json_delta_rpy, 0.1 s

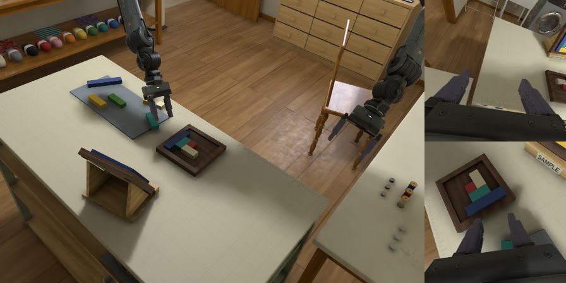R 306 -230 98, 40 45 -80, 74 -67 0, 47. L 387 403 251, 68 -36 -64, -36 -92 13, 94. Base. Camera 1255 179 939, -72 -16 -68, -30 95 10

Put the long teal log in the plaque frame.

{"right": {"position": {"x": -7.4, "y": -14.7, "z": -5.5}, "rotation": {"roll": 0.0, "pitch": 0.1, "yaw": -1.7}}}
